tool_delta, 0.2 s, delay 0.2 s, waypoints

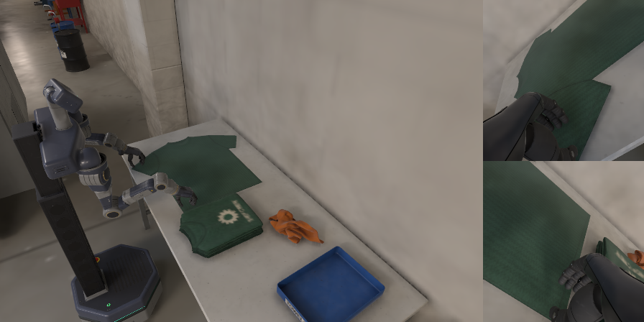R -302 1196 1269, 0 100 0, 86 0 52, 36, tips 15 21 124, 21 72 125, 4 72 125, -12 73 122, -28 75 109. L -651 1196 1616, 0 100 0, -86 0 -52, 36, tips 15 -21 125, 21 -72 125, 4 -72 125, -12 -73 122, -28 -75 109. Base. Camera 1231, 0 59 81, 100 1 0

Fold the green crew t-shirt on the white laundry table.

R499500502500500500499t500500500i500500500m500501500r500500500l500500500 L499499503t500500500i500500500m500500500r500500500l500500500 B500500500
